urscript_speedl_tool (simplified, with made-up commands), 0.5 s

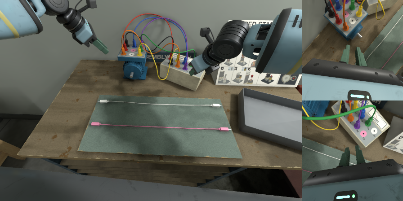R 182 342 438, -12 86 49, 87 -15 47, 18. L -197 285 515, 44 86 27, 43 6 -90, 18. Base. Camera 1348, 0 77 63, 100 0 0

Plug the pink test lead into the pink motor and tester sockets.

right: speedl(in_tool([-0.116, -0.006, -0.035, 0.00, -0.50, -0.49]), a=5)
right: rq_move(212)
left: speedl(in_tool([-0.083, 0.109, 0.005, 0.00, -0.59, 0.23]), a=5)
left: rq_move(212)
set_base([0.000, 0.000, 0.000])
